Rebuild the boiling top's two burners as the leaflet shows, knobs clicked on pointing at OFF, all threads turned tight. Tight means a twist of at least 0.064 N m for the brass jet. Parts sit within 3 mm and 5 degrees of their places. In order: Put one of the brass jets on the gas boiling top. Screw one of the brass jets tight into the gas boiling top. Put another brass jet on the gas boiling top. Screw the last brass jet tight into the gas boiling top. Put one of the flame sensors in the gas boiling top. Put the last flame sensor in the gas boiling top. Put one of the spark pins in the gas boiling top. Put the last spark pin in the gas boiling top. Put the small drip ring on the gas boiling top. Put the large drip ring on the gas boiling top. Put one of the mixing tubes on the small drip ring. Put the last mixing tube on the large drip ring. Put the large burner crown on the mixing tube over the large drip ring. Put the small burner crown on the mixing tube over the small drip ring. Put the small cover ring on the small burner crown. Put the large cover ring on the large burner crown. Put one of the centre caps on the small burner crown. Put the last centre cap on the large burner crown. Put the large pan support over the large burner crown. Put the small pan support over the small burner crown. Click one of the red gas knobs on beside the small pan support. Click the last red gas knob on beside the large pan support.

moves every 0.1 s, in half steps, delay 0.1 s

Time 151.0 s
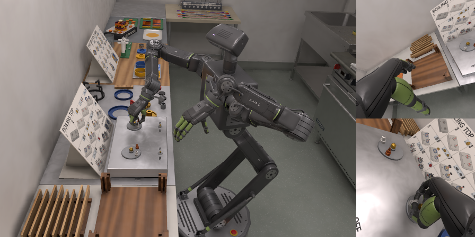C534 R459741600500600500424500435000t519536606i519556608m506545563r490543556l478542551e474673691 L521675495500600501595500531096t515512623i521394624m504394625r487393622l472396602e613656488

hold
hold
R502504502
R504508502t500504497i500496498
R504508502t500501499i500499499
R502506504t500499500i500501500
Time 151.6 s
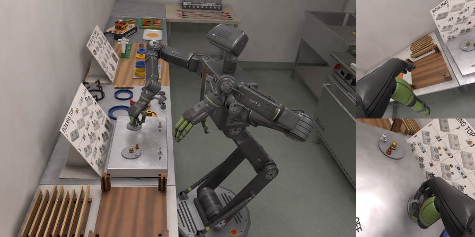C534 R459742600500600500424500435000t519536606i519556608m506545563r490543556l478542551e474674691 L521675495500600501595500531096t515512623i521394624m504394625r487393622l472396602e613656488

Rt500497501i500503500
Rt500495501i500505500
R500498502t499494500i499507500m500499505r500498504l501498503
Rt499498500i499505500m500498507r500499504l500499503
R500496502i499502500m500499507r500498507l500498505
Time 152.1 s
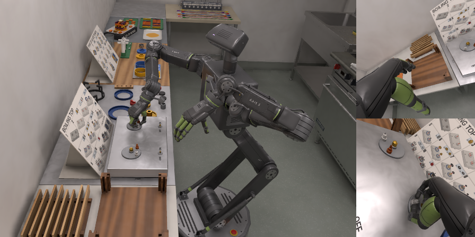C534 R460743600500600500424500435009t518530607i518563608m506544566r490542558l478541553e474674691 L521675495500600501595500531096t515512623i521394624m504394625r487393622l472396602e613656488

R502486502t500501500m500500506l500499503
R502476502m500501504r500500503
R502472502m500500502r500500502l501500502
R500474502m500500502r500500502
R500484502m500500501r500500502e502484500
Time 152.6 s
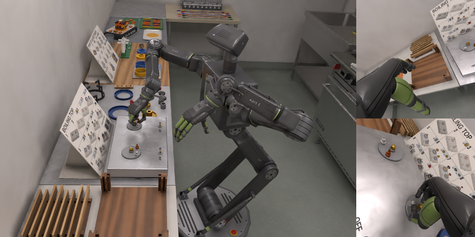C534 R460739600500600500424500435008t518530607i518564608m506543573r490540564l478539557e474672691 L521675495500600501595500531096t515512623i521394624m504394625r487393622l472396602e613656488

Rl500500502
Rr500500501
hold
hold
Rt500497504i499504506m500500504
Rt500486514i498517515m499503521
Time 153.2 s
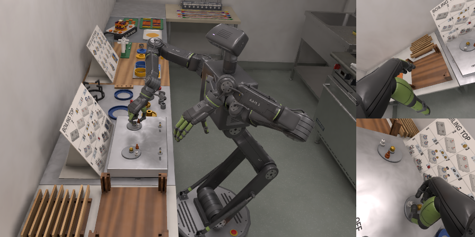C534 R460737600500600500424500435009t518530607i518564608m506543574r490540566l478539560e475670691 L521675495500600501595500531096t515512623i521394624m504394625r487393622l472396602e613656488

Rt501471517i503531516m498524542
Rt499466511i506533508m500555543
Rt498473502i506522500m501556526
Rt497486498i504510498m502535506
Rm501515500
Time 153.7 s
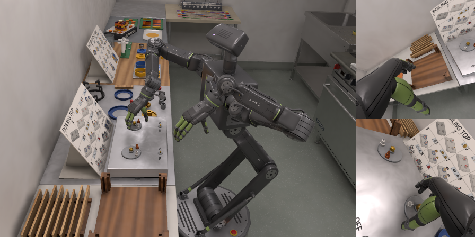C534 R460737600500600500424500435095t517491624i522604624m506597625r490540566l478539560e475670691 L521675494500600501595500531096t515512623i521394624m504394625r487393622l472396602e613656488

Ri501501500
hold
Rt500499500
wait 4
R493496523500504500500t500517501i500484501m500488500
R483492548500508500500
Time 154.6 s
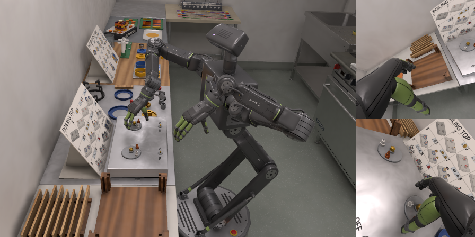C534 R460737600500600500424500435096t515487623i523606624m506606625r490540566l478539560e475670691 L521675495500600501595500531096t515512623i521394624m504394625r487393622l472396602e613656488

R472492574500512500500t500515501i500487500m500488500
R464496591500514500500t500514500i500488500m500488500
R461500599500516500500t500514500i500487500m500488500
R459504601502518500500t500512500i500488500m500488500
R457506601502520498500t500510500i500488500m500488500e553508562
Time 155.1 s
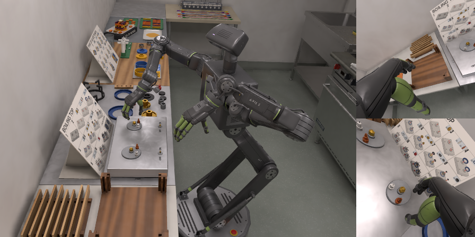C534 R452737619500600500417500444055t515513624i523581625m506585625r490540566l478539560e484672708 L521674495500600501595500531096t515512623i521394624m504394625r487393622l472396602e613656487

R457508599500522498500t500509500i500488500m500488500
R459510601500524500500t500509500i500488500m500488500
R459510601502524500500t500509500i500495500m500488500
R459510601502526500500t500503500i500496500m500495500
R459510599502528498500t500504500m500496500
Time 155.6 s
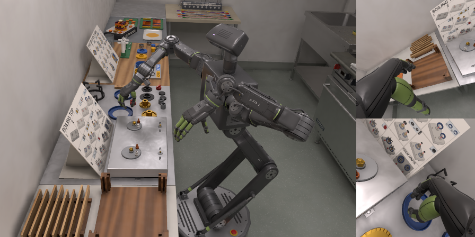C534 R440739646501600500408501462023t515528624i523564625m506566626r490540566l478539560e498676722 L521674495500600501595500531096t515512623i521394624m504394625r487393622l472396602e613656488

R459510599502530498500t500502499i500497499m500498499
R459510599500530500500t500502500i501500500m500498500
R459510601500530500500i500501500
R457510601502530500500
R459510599502532498500
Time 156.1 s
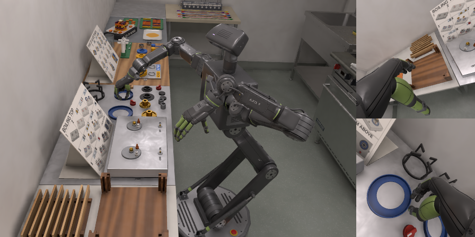C534 R429742674503600500401503488016t515531624i524562625m506562625r490540566l478539560e507680728 L521674495500600501595500531096t515512623i521394624m504394625r487393622l472396602e613656488

R459512597500532498500e502498500
R458514595500532500500e495496494
R457516597502532500500e487496493
R458522593502530500500e481500488
R461526585502526500500e476500487
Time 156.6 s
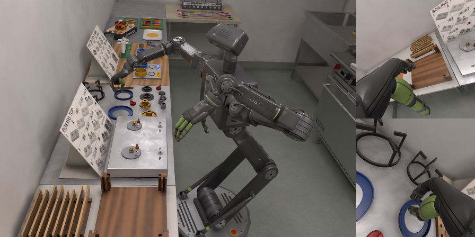C534 R417746700504600499402505518016t515531624i523563625m506562625r490540566l478539560e507680728 L521674495500600501595500531096t515512623i521394624m504394625r487393622l472396602e613656487

R469524564500520500500
R479518543500512500500
R490510519
R498502504
hold
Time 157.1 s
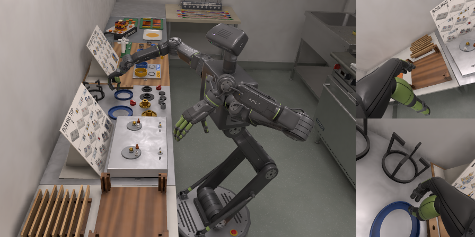C534 R410752715505600498406506533016t515531624i523563625m506562625r490540566l478539560e502680725 L521674495500600501595500531096t515512623i521394624m504394625r487393622l472396602e613656487

hold
hold
hold
R502498496
hold
hold
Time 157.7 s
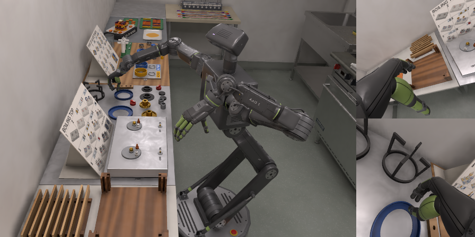C534 R410752715505600498406505533016t515531624i523563625m506562625r490540566l478539560e503680725 L521674495500600501595500531096t515512623i521394624m504394625r487393622l472396602e613656487

hold
R502508500500502500500
R502518500
R500522500
R500518498t500505500i500496500m500495500
R502512500
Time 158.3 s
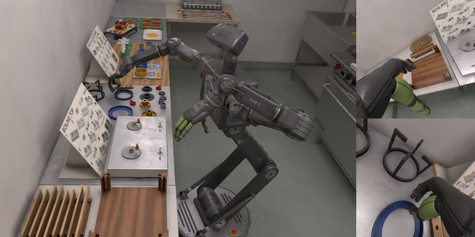C534 R410756715505600498406505534016t515531624i523563625m506562625r490540566l478539560e502681725 L521674495500600501595500531096t515512623i521394624m504394625r487393622l472396602e613656487

R500506500t500505500i500495500m500494500
Rt500505500i500495500m500494500
Rt500505500i500495500m500494500
Rt500505500i500495500
Rt500501499i500495500m500499499
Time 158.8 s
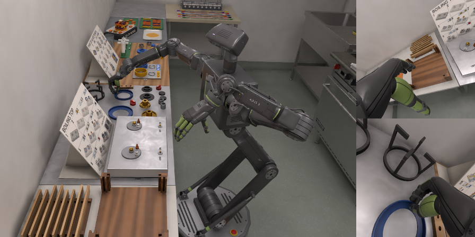C534 R410758715505600498406505534002t515538625i524555625m506554626r490540566l478539560e501681724 L521674495500600501595500531096t515512623i521394624m504394625r487393622l472396602e613656487

Rt502521491i498491496m499489494r500500499l501500499
Rt505540477i496483490m498480487r500500497l501500497
R502496500t509550463i494476485m497473481
R502486498r500500497l500500497
R502474496t509548464i496475485r500500497
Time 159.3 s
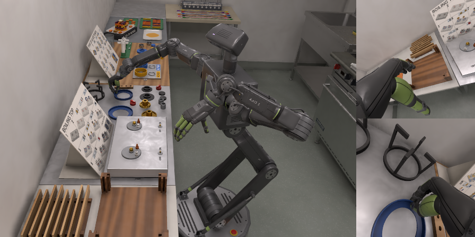C534 R410758715505600498406505534000t515542624i521552625m506552625r490540564l479540557e501682724 L521674495500600501595500531096t515512623i521394624m504394625r487393622l472396602e613656487

R504470485500494500500m497475482r500500497l501500498
R509468471500488500500r500500497l501501498
R514460444500484500500
R519452421500482500500r500501497l500500498
R524450409500480500500
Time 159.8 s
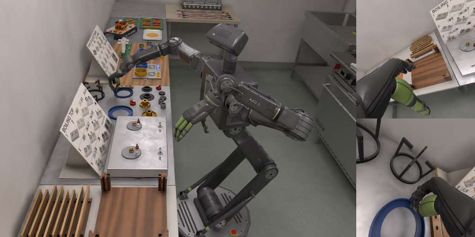C534 R412750709505600499404505527000t516542623i523552625m506551625r490540559l479540554e504680726 L521674495500600500595500531096t515512623i521394624m504394625r487393622l472396602e613656487

R526452407500482498500t507547465l500500498
R527454402500484498500e489484491
R525456401500486500500r499501499l500501499e483482488
R525460401500486500500e478478482
R527464398498486498500e473478479
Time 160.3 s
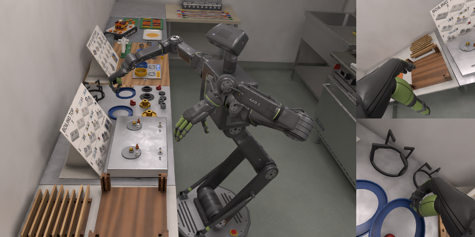C534 R418738683505600500401505511000t516542623i523552625m506551625r490541557l479541552e502677725 L521674495500600500595500531096t515512623i521394624m504394625r487393622l472396602e613656487

R527466398498486498500r500501499l500501499e471482477
R527468398500486500500e464480470
R527472398500488500500
R527474398500488498500
R527476396500486498500
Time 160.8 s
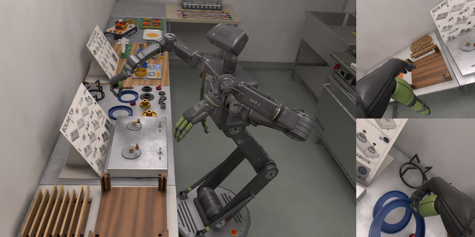C534 R425730656504600500400504499000t516542623i523552625m506551625r490543556l478542551e494672718 L521674495500600500595500531096t515512623i521394624m504394625r487393622l472396602e613656487

R527480398500488500500
R529484396498488500500e457474438
R527490396498486500500
R527496396500486500500
R529504398500488498500
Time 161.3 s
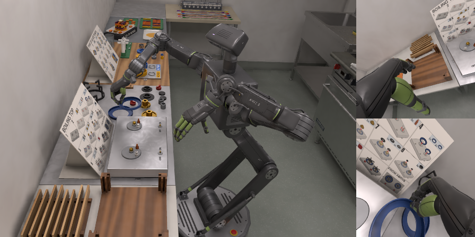C534 R432725627505600501401505486000t516542623i523552625m506551625r490543556l478542550e482666702 L521675495500600501595500531096t515512623i521394624m504394625r487393622l472396602e613656487

R528512404500488498500
R524520413498488500500
R521524433498490500500e477504442
R513522458498492500500e488500461
R508512481e494502481
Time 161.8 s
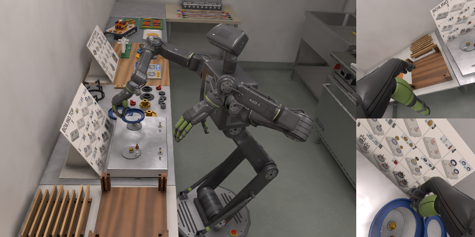C534 R439730602505600501403506476000t516542623i523552625m506551625r490543556l478542550e473665683 L521675494500600501595500531096t515512623i521394624m504394625r487393622l472396602e613656487

hold
R502496504500500500500
hold
R500498504
R501504510498500504500
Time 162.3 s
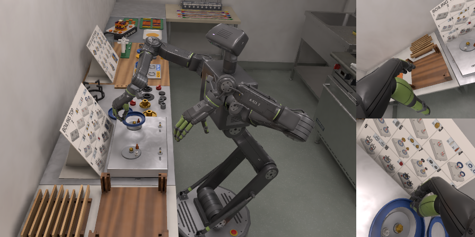C534 R440732600505600501404505474000t516542623i523552625m506551625r490543556l478542550e472665681 L521674495500600501595500531096t515512623i521394624m504394625r487393622l472396602e613656487

R504512518497500506500
R504520516496500504500
R503526510498500502500
R502528504
R502526502
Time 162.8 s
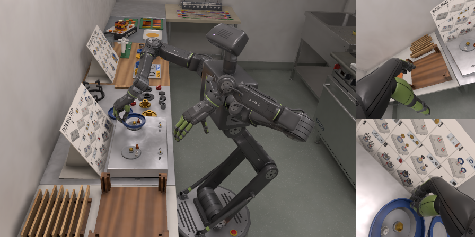C534 R440736602502600499404501474000t516542623i523552625m506551625r490543556l478542550e472668683 L521674495500600501595500531096t515512623i521394624m504394625r487393622l472396602e613656487

R500518502
R500510502
R502504502
Rt506547466i494476486
hold
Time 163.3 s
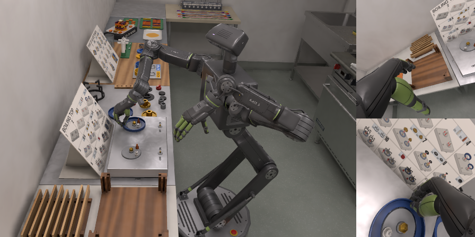C534 R440741602502600500403501474000t516542623i523552625m506551625r490543556l478542550e471670683 L521675494500600501595500531096t515512623i521394624m504394625r487393622l472396602e613656487

hold
hold
hold
R501496506
hold
hold
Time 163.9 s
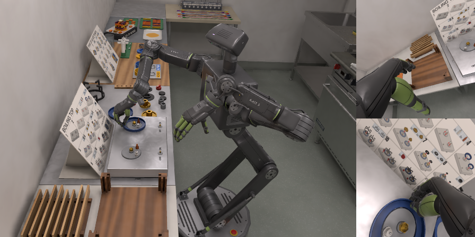C534 R440741602502600500404501474000t516542623i524552625m506551625r490543556l478542550e471670683 L521675494500600501595500531096t515512623i521394624m504394625r487393622l472396602e613656487

hold
R502502502
R502506502t503538477i495482490m498480487
R500506502t501514494i498494497m499493496
R500504504t500499500i500501500m500501500
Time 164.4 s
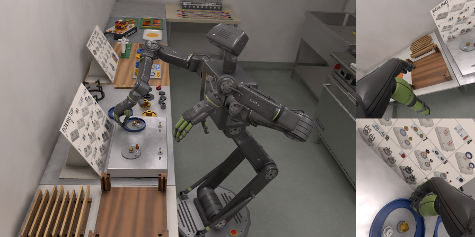C534 R440742602502600500403502474000t516541624i524552625m506551625r490543556l478542550e471671683 L521675494500600501595500531096t515512623i521394624m504394625r487393622l472396602e613656487

Rt500497500i500503500m500503500
Rt500496500i500505500m500504500
R502500502t499492500i500508500m500508500r500500503l500498504
Rt499492500i500506500m500506500r500499504l500499503
Rt499493501i500502501r500498507l501498505
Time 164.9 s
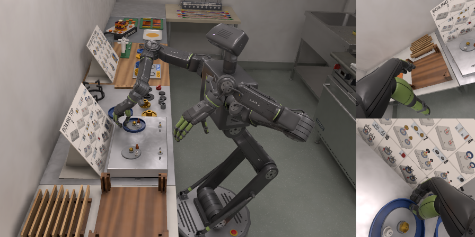C534 R440742602502600500404502474009t515535623i524560625m506559625r490542558l478541553e471671683 L521675494500600501595500531096t515512623i521394624m504394625r487393622l472396602e613656487

Rr500499504l501499503
R502500504r500500503
Rr500500502l500500502
R502502504t500496501r500500502
Rr500500502l500500502
Rt500496502
Rr500499501l501500502
R502492504r500499501
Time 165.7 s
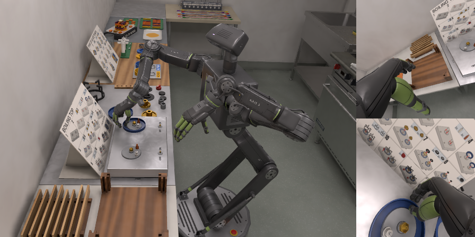C534 R440742602502600500404501474013t515533624i524560626m506560625r490541565l478539558e471671683 L521675494500600501595500531096t515512623i521394624m504394625r487393622l472396602e613656487

R502478504
R496466517t499494501i500502500m500502500
R486466540500500500500t500498500
R477472563502500498500t500501499
R471478582t500503499
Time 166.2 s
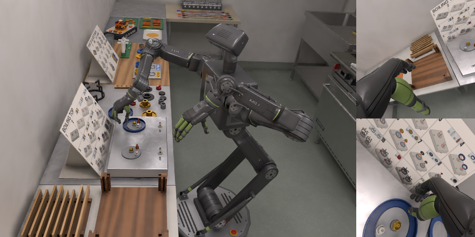C534 R438737606502600500404502474019t515528626i524562626m506562625r490540566l479539560e473669687 L521675494500600501595500531096t515512623i521394624m504394625r487393622l472396602e613656487

R464488593500500498500
R462500593500500498500
R460510589e535508557
R459522585
R455534582502500498500
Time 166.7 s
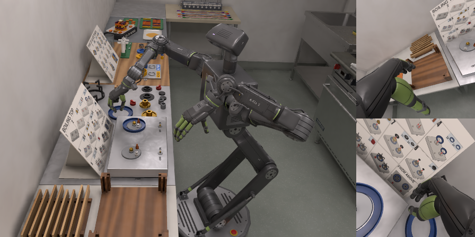C534 R429735629504600500404504474017t515531625i524562626m506562625r490540566l479539560e482670704 L521674495500600501595500531096t515512623i521394624m504394625r487393622l472396602e613656487

R452544574
R449550566
R450552556
R457544543
R469532530
